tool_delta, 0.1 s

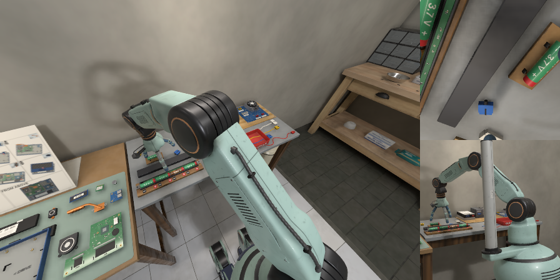R -238 561 413, 8 100 5, -45 0 89, 142, tips 0 -82 146, 71 41 147, -71 41 147. Camera 625, 0 73 68, 100 0 0

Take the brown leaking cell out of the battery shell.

R496491500500501500487t500514500i490494500m510494500
